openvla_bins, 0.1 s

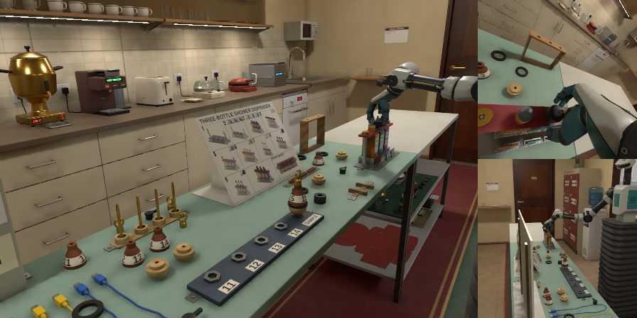R 572 -155 1448, 3 96 29, -37 -25 89, 52, tips 14 13 124, 24 81 125, 6 80 126, -10 40 62, -22 40 55. Base. Camera 459, -3 -96 -29

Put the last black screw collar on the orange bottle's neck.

126 118 123 128 125 127 136 129 128 128 128 128 128 128 128 128 128 128 128 128 128 128 128 128 128
